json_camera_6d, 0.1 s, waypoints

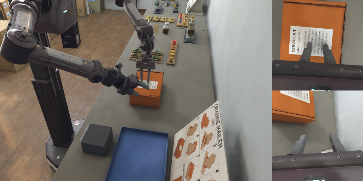R 27 0 1075, 69 28 67, 71 -47 -53, 60. L 53 -60 1296, -5 97 22, -98 -9 17, 29. Base. Camera 851, 1 -79 -62
{"right": {"position": [0.027, 0.000, 1.075], "rotation": [-0.163, -0.839, 0.519, 0.706, -0.467, -0.533], "gripper": 0.060}, "left": {"position": [0.053, -0.060, 1.296], "rotation": [-0.182, 0.210, -0.961, -0.982, -0.088, 0.167], "gripper": 0.029}, "base": [0.000, 0.000, 0.000]}

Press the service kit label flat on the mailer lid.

{"right": {"position": [0.028, 0.000, 1.075], "rotation": [-0.163, -0.840, 0.518, 0.706, -0.465, -0.533], "gripper": 0.060}, "left": {"position": [0.053, -0.074, 1.298], "rotation": [-0.180, 0.212, -0.960, -0.982, -0.092, 0.164], "gripper": 0.060}, "base": [0.001, 0.000, 0.000]}
